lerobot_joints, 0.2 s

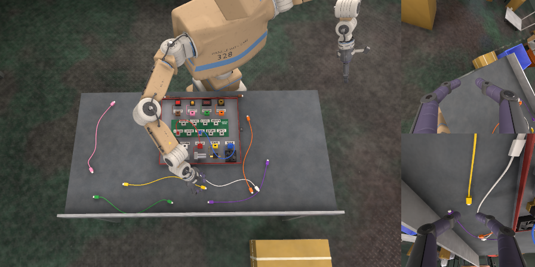R joints 102 53 -124 71 -43 21 -13, 517 -431 66, 32 25 -92, -63 78 0, 28, tips 0 -22 146, 0 22 147. L joints 135 59 -112 121 -74 -4 -77, 464 351 282, 59 -2 -80, 53 -75 41, 27, tips 0 22 146, 0 -22 146. Torso joints 480. Base. Camera 722 -552 1437, -29 17 -94, 51 86 0
{"right_j1.pos": 101.9, "right_j2.pos": 53.2, "right_j3.pos": -124.0, "right_j4.pos": 70.9, "right_j5.pos": -43.4, "right_j6.pos": 20.8, "right_j7.pos": -12.9, "right_grip.pos": 22, "right_thumb_x.pos": 0.0, "right_thumb_y.pos": -22.3, "right_thumb_z.pos": 145.6, "right_index_x.pos": 0.0, "right_index_y.pos": 21.9, "right_index_z.pos": 146.9, "left_j1.pos": 135.5, "left_j2.pos": 58.6, "left_j3.pos": -111.6, "left_j4.pos": 120.9, "left_j5.pos": -73.8, "left_j6.pos": -3.9, "left_j7.pos": -77.4, "left_grip.pos": 21, "left_thumb_x.pos": 0.0, "left_thumb_y.pos": 22.0, "left_thumb_z.pos": 146.1, "left_index_x.pos": 0.0, "left_index_y.pos": -21.7, "left_index_z.pos": 146.4, "t1.pos": 479.9, "forward.pos": 0.0, "left.pos": 0.0, "turn_left.pos": 0.0}

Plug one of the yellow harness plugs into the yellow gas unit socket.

{"right_j1.pos": 100.1, "right_j2.pos": 52.1, "right_j3.pos": -124.6, "right_j4.pos": 68.9, "right_j5.pos": -42.1, "right_j6.pos": 22.0, "right_j7.pos": -15.0, "right_grip.pos": 22, "right_thumb_x.pos": 0.0, "right_thumb_y.pos": -22.2, "right_thumb_z.pos": 145.6, "right_index_x.pos": 0.0, "right_index_y.pos": 21.8, "right_index_z.pos": 147.0, "left_j1.pos": 135.5, "left_j2.pos": 58.6, "left_j3.pos": -111.6, "left_j4.pos": 120.8, "left_j5.pos": -73.8, "left_j6.pos": -3.9, "left_j7.pos": -77.5, "left_grip.pos": 21, "left_thumb_x.pos": 0.0, "left_thumb_y.pos": 21.8, "left_thumb_z.pos": 146.1, "left_index_x.pos": 0.0, "left_index_y.pos": -21.5, "left_index_z.pos": 146.4, "t1.pos": 479.9, "forward.pos": 0.0, "left.pos": 0.0, "turn_left.pos": 0.0}
